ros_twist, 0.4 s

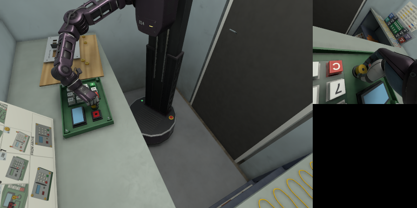R 532 -23 894, 0 0 -100, -23 97 0, 14, tips 13 20 105, 12 57 106, 5 38 53, -9 35 47, -18 35 43. Base. Camera 779 482 1501, -56 -32 -77, -56 82 7

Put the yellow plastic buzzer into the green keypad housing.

twist: {linear: {x: -0.004, y: -0.002, z: -0.013}, angular: {x: -0.17, y: 0.00, z: 0.00}}
gripper: {position: 0.000}
thumb: {thumb_x: 0.000, thumb_y: 0.000, thumb_z: 0.000}
index: {index_x: 0.000, index_y: 0.000, index_z: 0.000}
middle: {middle_x: 0.000, middle_y: 0.000, middle_z: 0.000}
ring: {ring_x: 0.000, ring_y: 0.000, ring_z: 0.000}
little: {little_x: 0.000, little_y: 0.000, little_z: 0.000}
cmd_vel: {linear: {x: 0.000, y: 0.000}, angular: {z: 0.000}}
